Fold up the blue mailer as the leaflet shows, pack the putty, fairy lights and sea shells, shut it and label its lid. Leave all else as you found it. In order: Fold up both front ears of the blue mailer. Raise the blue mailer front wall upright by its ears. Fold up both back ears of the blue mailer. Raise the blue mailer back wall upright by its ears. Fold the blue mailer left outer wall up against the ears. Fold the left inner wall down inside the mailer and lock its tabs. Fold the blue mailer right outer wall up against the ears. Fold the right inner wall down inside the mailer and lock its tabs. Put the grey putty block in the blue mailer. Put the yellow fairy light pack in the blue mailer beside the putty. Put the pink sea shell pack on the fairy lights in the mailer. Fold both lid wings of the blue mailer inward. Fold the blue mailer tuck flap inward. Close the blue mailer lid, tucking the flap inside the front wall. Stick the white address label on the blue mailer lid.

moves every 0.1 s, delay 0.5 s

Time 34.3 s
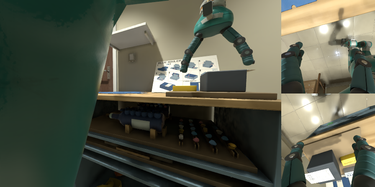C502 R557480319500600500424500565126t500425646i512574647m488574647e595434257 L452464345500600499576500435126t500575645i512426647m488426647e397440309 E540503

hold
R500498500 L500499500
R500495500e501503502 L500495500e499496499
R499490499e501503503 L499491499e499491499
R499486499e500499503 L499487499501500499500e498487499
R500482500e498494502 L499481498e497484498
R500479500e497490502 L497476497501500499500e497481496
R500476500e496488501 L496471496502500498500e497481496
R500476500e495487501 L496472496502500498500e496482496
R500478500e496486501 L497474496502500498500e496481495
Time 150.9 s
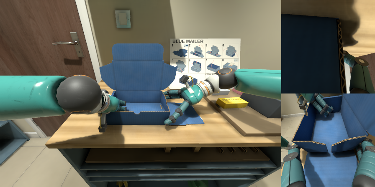C531 R528560323415553497500505600126t500420643i512582642m488580643e608511260 L476564328499572569400500499009t500515630i512488630m488490631e406510264 E500531

Ri500499500 L501473496479500501500t500501499
L501476495476499502500
L503478496475498504500
Ri500501500 L507479497476498505500
Ri500501500 L514482498477498506500
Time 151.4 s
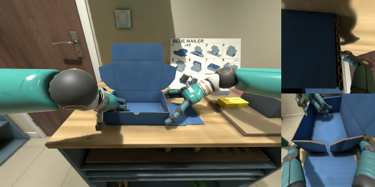C531 R528559324415553497500504600126t500419642i512579644m488580643e608510260 L475560327500575566400500500028t500524631i512479630m488479631e405508265 E500531

L520487498478498507500
L515493499485498505500
L506498499
L500501500499500501500
L499501500
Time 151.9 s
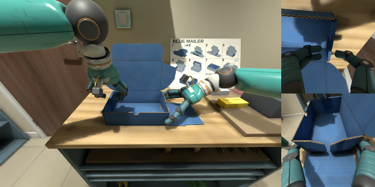C531 R528560324415553497500504600126t500419642i512579644m488580644e608510260 L477547324493596528400493499030t500524629i512478630m488477631e411495276 E500531

Rt500498498i500502498m500502498 Lt500502500i500497500m500498499
Rt500491494i500508494m500508494 L499502500499500498500t500510502i500489503m500489502
L498502501498500496500t500513507i500481513m500481513
Rt500494496 L497502501498500495500t500518515i500481515m500481515
L498502501498500495500t500515514
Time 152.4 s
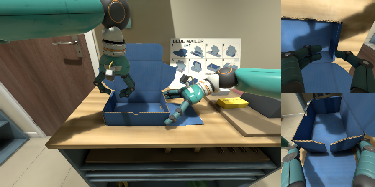C531 R528560324415553497500504600126t500419642i512580644m488580644e608510260 L481544323486598510401486499030t500524629i512478630m488477631e424491282 E500531

L498502501498500495500i500494505m500494505
L498502501498501496500t500504503m500498502
L498502501497501496500
R502501499 L498501501497500496500
R519499499502500496500 L498501501499500497500
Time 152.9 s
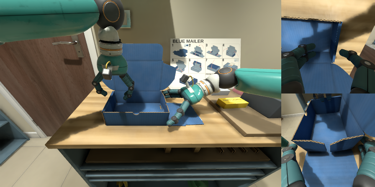C531 R528560324415553497500504600126t500411637i512587638m488587638e608510260 L481545323491599508400492499065t500540640i512458643m488458644e422491281 E500531

R538496499504500492500e524482493
R541492499507496489500
R532490498511491488500
R523489497513486487500
R519488496515484487500
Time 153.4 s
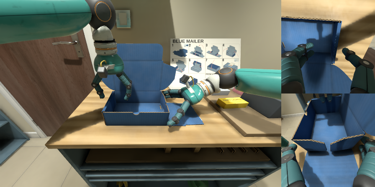C531 R529560323416554497499504600126t500411636i512588638m488588638e608510260 L480545324499600504400499500075t500547646i512454646m488454647e419492280 E500531

R517486497516483487500
R517486496515483486500
R516486496515483486500
R515488496515483487500
R513491497515483487500
